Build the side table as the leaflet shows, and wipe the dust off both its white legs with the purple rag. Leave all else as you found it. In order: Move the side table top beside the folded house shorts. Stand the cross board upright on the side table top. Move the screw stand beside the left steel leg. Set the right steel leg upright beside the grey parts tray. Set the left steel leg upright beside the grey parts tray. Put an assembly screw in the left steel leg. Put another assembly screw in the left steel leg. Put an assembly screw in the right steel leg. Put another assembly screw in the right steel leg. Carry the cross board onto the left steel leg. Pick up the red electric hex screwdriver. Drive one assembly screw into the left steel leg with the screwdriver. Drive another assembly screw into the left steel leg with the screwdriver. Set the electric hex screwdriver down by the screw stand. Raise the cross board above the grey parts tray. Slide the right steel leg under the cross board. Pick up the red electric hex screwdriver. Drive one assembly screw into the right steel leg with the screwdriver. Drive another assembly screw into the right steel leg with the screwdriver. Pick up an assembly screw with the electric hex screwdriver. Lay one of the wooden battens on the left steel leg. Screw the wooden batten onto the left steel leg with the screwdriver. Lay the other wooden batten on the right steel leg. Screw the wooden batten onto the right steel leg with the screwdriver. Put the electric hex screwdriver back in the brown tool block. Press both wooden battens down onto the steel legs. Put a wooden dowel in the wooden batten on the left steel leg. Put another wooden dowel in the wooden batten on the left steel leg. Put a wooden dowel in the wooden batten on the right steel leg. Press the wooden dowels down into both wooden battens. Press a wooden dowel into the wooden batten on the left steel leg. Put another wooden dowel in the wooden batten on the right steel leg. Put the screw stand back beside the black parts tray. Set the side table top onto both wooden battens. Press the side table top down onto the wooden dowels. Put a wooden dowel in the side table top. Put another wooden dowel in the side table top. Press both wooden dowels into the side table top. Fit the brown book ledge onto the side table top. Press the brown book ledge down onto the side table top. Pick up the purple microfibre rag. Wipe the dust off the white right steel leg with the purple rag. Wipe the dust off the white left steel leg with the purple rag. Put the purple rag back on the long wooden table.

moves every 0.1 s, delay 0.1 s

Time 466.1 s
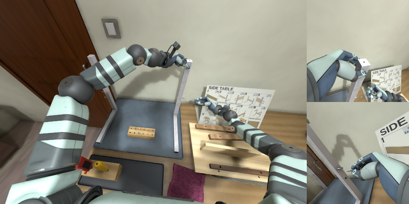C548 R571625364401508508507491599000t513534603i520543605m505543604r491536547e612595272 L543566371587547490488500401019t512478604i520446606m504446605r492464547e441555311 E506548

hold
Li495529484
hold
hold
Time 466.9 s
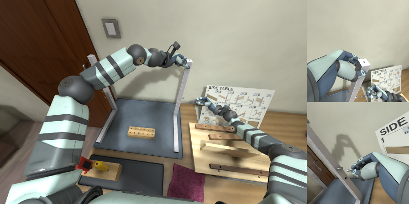C548 R571625364401508508507491599000t513534603i520543605m505543604r491536547e612595272 L543566371587547490488500401019t512478604i520446605m504446605r492464547e441555311 E506548

hold
hold
hold
hold
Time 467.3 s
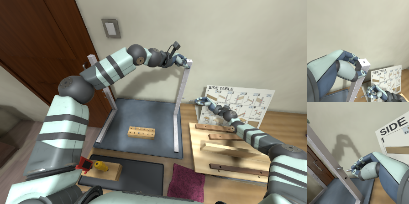C548 R571625364401508508507491599000t513534603i520543605m505543604r491536547e612595272 L543566371587547490488500401019t512478604i520446605m504446605r492464547e441555311 E506548

hold
hold
hold
hold
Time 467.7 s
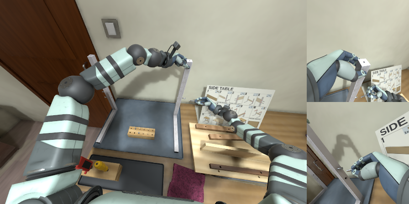C548 R571625364401508508507491599000t513534603i520543605m505543604r491536547e612595272 L543566371587547490488500401019t512478604i520446605m504446605r492464547e441555311 E506548

hold
hold
hold
hold
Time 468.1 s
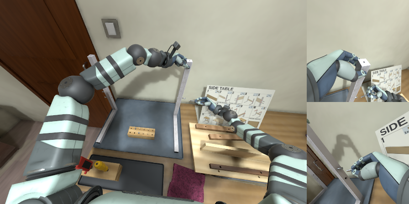C548 R571625364401508508507491599000t513534603i520543605m505543604r491536547e612595272 L543566371587547490488500401019t512478604i520446605m504446605r492464547e441555311 E506548

hold
R498500499499500501500
R496501500497500501500
R493504502493498502500
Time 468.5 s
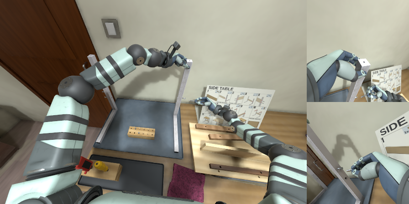C548 R571625364401508508507492599000t513534603i520543605m505543604r491536547e612595272 L543566371587547490488500401019t512478604i520446605m504446605r492464547e441555311 E506548

R490506503490497504500
R489508504488497505500
R488510504487496505500
R488510504487497505500
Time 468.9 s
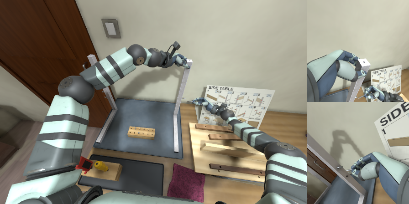C548 R567629366400503503503508600000t513534603i520543605m505543604r491536547e609597276 L543566371587547490488500401019t512478604i520446605m504446605r492464547e441555311 E506548

R488509504488497504500
R490508502490498503500
R491508501492499502500
R492508500493500501500
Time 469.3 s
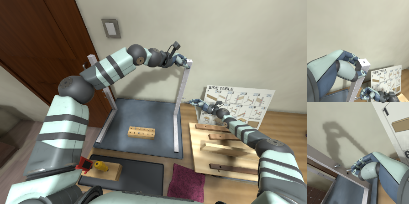C548 R563633367400497499498525597000t513535603i520543605m505543604r491536547e606598279 L543566371587547490488500401019t512478604i520446605m504446605r492464547e441555311 E506548

R493507499494500500500
R495504499496500500500
hold
R498500499
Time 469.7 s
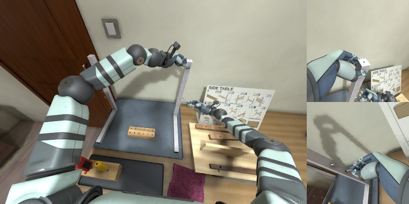C548 R560636368400496499498533594000t513535603i520543605m505543604r491536547e605598279 L543566371587547490488500401019t512478604i520446605m504446605r492464547e441555311 E506548

hold
hold
hold
hold
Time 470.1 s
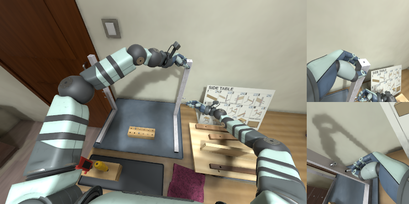C548 R560636368400496499498533594000t513535603i520543605m505543604r491536547e605599279 L543566371587547490488500401019t512478604i520446605m504446605r492464547e441555311 E506548

hold
hold
hold
hold
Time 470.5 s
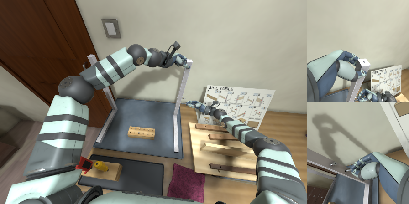C548 R560636368400496499498533594000t513535603i520543605m505543604r491536547e605599279 L543566371587547490488500401019t512478604i520446605m504446605r492464547e441555311 E506548

hold
hold
hold
hold
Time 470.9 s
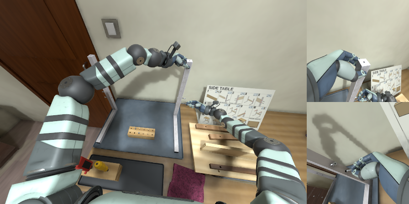C548 R560636368400496499498533594000t513535603i520543605m505543604r491536547e605599279 L543566371587547490488500401019t512478604i520446605m504446605r492464547e441555311 E506548

hold
hold
hold
hold
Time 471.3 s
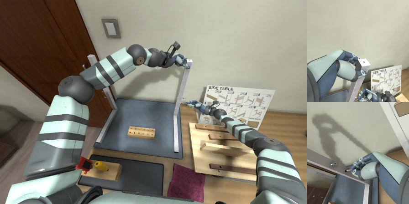C548 R560636368400496499498533594000t513535603i520543605m505543604r491536547e605599279 L543566371587547490488500401019t512478604i520446605m504446605r492464547e441555311 E506548

hold
hold
hold
hold
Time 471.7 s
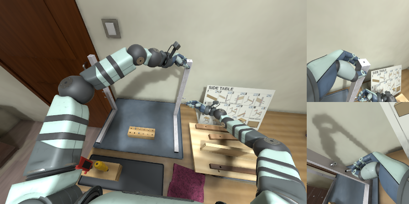C548 R560636368400496499498533594000t513535603i520543605m505543604r491536547e605599279 L543566371587547490488500401019t512478604i520446605m504446605r492464547e441555311 E506548

hold
hold
Li496530483m500524486
hold
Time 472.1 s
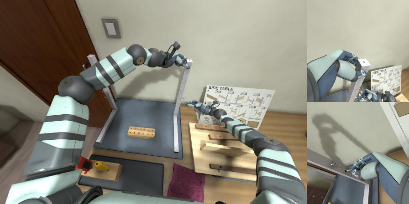C548 R560636368400496499498533594000t513535603i520543605m505543604r491536547e605599279 L543566371587547490488500401019t512478604i520446605m504446605r492464547e441555311 E506548

hold
hold
Li497529484m499523487
hold
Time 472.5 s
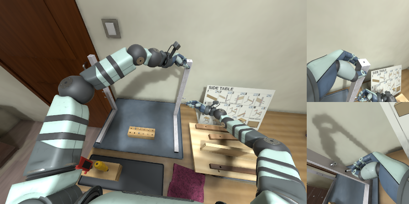C548 R560636368400496499498533594000t513535603i520543605m505543604r491536547e605599279 L543566371587547490488500401019t512478604i519446605m505446605r492464547e441555311 E506548

hold
R497499499
R495499500
R495499500
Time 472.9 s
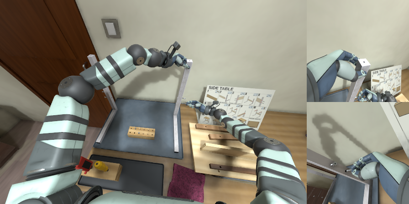C548 R560636368400496499498533595000t513535603i520543605m505543604r491536547e605599279 L543566371587547490488500401019t512478604i519446605m506446605r492464547e441555311 E506548

R496500500
R496500499
R496499499
R497498499
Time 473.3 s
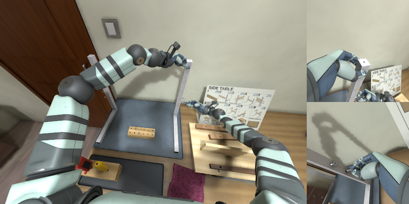C548 R558636368400496499498533594000t513535603i520543605m505543604r491536547e605599280 L543566371587547490488500401019t512478604i519446605m506446605r492464547e441555311 E506548

R497498499
R497498498
R497499498
R498500499
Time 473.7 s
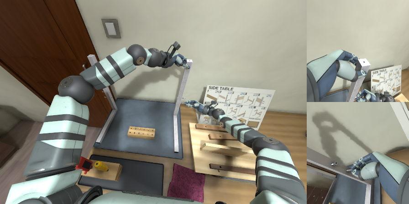C548 R558636368400496499498533594000t513535603i520543605m505543604r491536547e605598280 L543566371587547490488500401019t512478604i519446605m506446605r492464547e441555311 E506548

R497501500
hold
R497498500
hold
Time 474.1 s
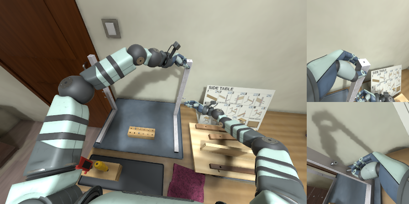C548 R557636368400496499498533594000t513535603i520543605m505543604r491536547e605599280 L543566371587547490488500401019t512478604i519446605m506446605r492464547e441555311 E506548

R497498499
hold
R498499498
hold
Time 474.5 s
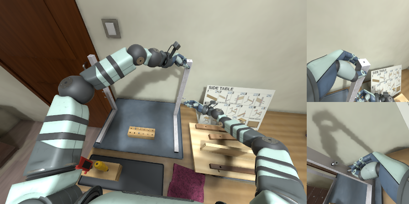C548 R556636368400496499498533594000t513535603i520543605m505543604r491536547e605598280 L543566371587547490488500401019t512478604i519446605m506446605r492464547e441555311 E506548

R498499499
hold
hold
hold
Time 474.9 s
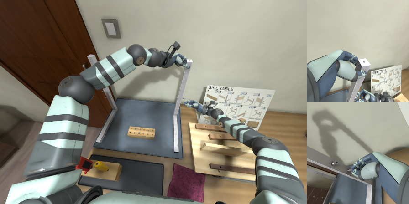C548 R556636368400496499498533594000t513535603i520543605m505543604r491536547e605598280 L543566371587547490488500401019t512478604i519446605m506446605r492464547e441555311 E506548

hold
hold
hold
hold
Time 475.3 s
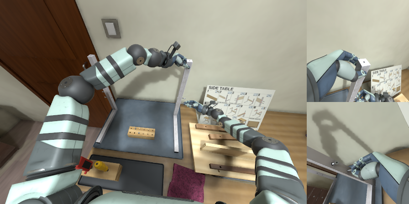C548 R556636368400496499498533594000t513535603i520543605m505543604r491536547e605598280 L543566371587547490488500401019t512478604i519446605m506446605r492464547e441555311 E506548

hold
hold
hold
hold
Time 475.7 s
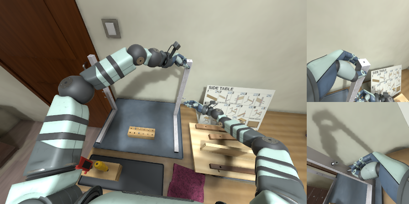C548 R556636368400496499498533594000t513535603i520543605m505543604r491536547e605598280 L543566371587547490488500401019t512478604i519446605m506446605r492464547e441555311 E506548

hold
hold
hold
hold
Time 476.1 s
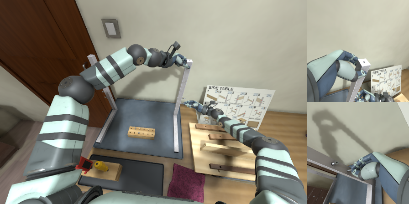C548 R556636368400496499498533594000t513535603i520543605m505543604r491536547e605598280 L543566371587547490488500401019t512478604i519446605m506446605r492464547e441555311 E506548

hold
hold
hold
Lt509453469
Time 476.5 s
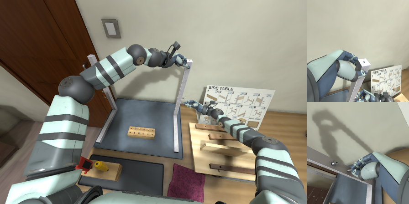C548 R556636368400496499498533594000t513535603i520543605m505543604r491536547e605598280 L543566371587547490488500401019t512478604i519446605m506446605r492464547e441555311 E506548

hold
hold
L499500498
hold
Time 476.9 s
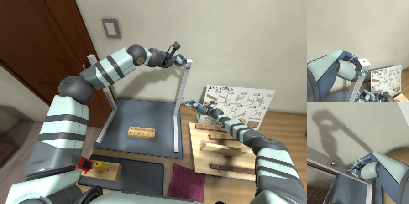C548 R556636368400496499498533594000t513535603i520543605m505543604r491536547e605598280 L543566371587547490488500401019t513478604i519446605m506446605r492464547e441555311 E506548

R497499499
R496499499
R495498499
R495498499
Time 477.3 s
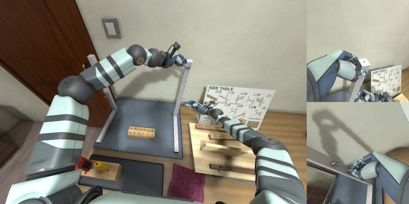C548 R555636368400496499498533594000t513535603i520543605m505543604r491536547e605598280 L543566370587547490488500401019t513478604i519446605m506446605r492464547e441555311 E506548

R495499499
R495500499
R495499499
R494499499
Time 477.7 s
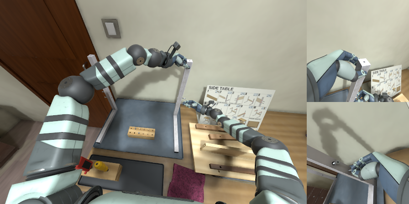C548 R554636368400496499498533595000t513535603i520542605m505542604r491536547e604598281 L543566371587547490488500401019t513478604i519446605m506446605r492464547e441555311 E506548

R494499499
R494499499
hold
hold
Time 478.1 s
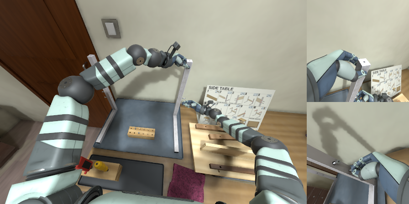C548 R553636368400496499498533595000t513535603i520541604m505541603r491536547e604598281 L543566371587547490488500401019t513478604i519446605m506447605r492464547e441555311 E506548

hold
hold
hold
hold
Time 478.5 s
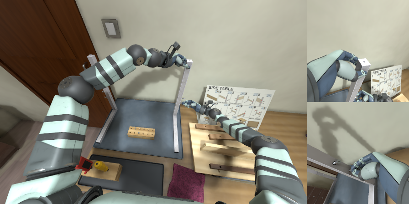C548 R553636369400496499498533595000t513535603i520541604m505541603r491536547e604598281 L543566371587547490488500401019t513478604i519446605m506447605r492464547e441555311 E506548

hold
hold
hold
hold
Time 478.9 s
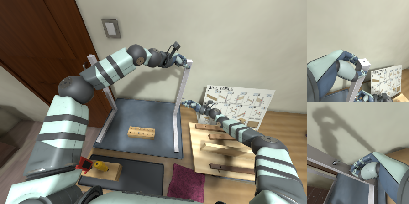C548 R553636368400496499498533595000t513535603i520541604m505541603r491536547e604598281 L543566370587547490488500401019t513478604i519446605m506447605r492464547e441555311 E506548

hold
hold
hold
hold
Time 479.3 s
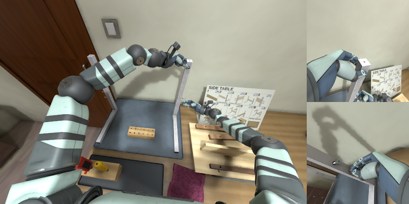C548 R553636368400496499498533595000t513535603i520541604m505541603r491536547e604598281 L543566370587547490488500401019t513478604i519446605m506447605r492464547e441555311 E506548

hold
hold
hold
hold
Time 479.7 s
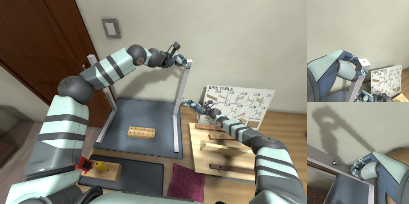C548 R553636368400496499498533595000t513535603i520541604m505541603r491536547e604598281 L543566370587547490488500401019t513478604i519446605m506447605r492464547e441555311 E506548

hold
hold
R496499499
R495499499
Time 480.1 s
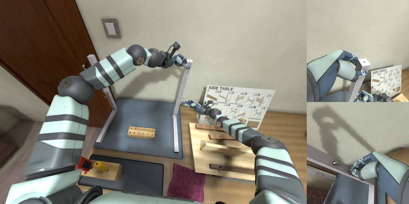C548 R553636368400496499498533595000t513535603i520541604m505541603r491536547e604598281 L543566370587547490488500401019t513478604i519446605m506447605r492464547e441555311 E506548

R495499499
hold
hold
Lt507452470i496528485
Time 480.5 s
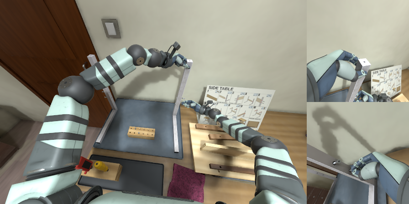C548 R552636369400496499498533595000t513535603i520541604m505541603r491536547e604598281 L543566370587547490488500401019t514478604i519447605m506447605r492464547e441555311 E506548

hold
Rt501504499
Rt500502500i500499500
Rt500499500i500501500
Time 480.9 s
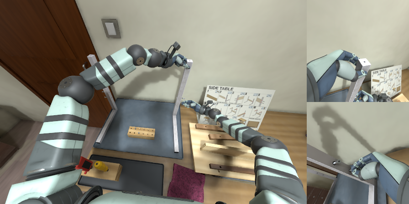C548 R552636369400496499498533595000t513535603i520541604m505541603r491536547e604598281 L543566370587547490489500401019t514478605i521447605m506447605r492464547e441555311 E506548

Rm500501500
Rm500502500
Rt500499500i500502500
Rt500498500i500503500m500503501
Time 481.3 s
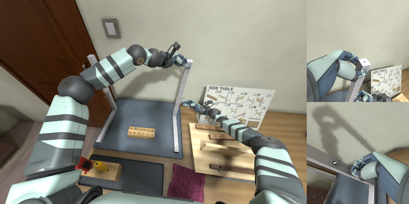C548 R552636369400496499498533595000t513534603i519541604m505542603r491536547e604598281 L543566370587547490489500401019t514478605i521447605m506447605r492464547e441555311 E506548

Rt500493500i501509500m500509501r500499501
Rt500488501i502517501m500517502r500499504
Rt500488501i502521501m501520502r501498505
Rt500493501i499514501m501513501r501499505
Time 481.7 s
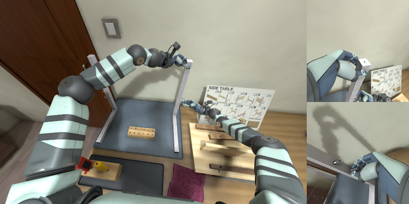C548 R552636368400496499498533594016t512525603i521553604m505554604r491535550e604598281 L544566370587547490488500401019t514478605i521447605m506447605r492464547e441555311 E506548

Ri499503501m501502501r500499504
Ri499497501r500500503
Rm500497500
hold
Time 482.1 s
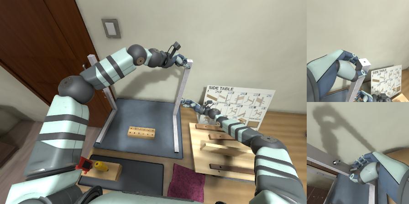C548 R552636368400496499498533594028t512520604i520561605m506560605r492533554e604598281 L544566370587547490488500401019t514478605i521447605m506447605r492464547e441555311 E506548

hold
hold
hold
hold
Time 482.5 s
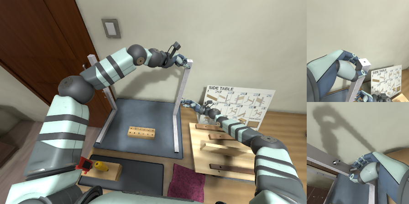C548 R552636368400496499498533594026t513520604i520559605m506559605r492534555e604598281 L544566370587547490488500401019t514478605i521447605m506447605r492464547e441555311 E506548

R506499498
R515499497
R521499497
R522499497
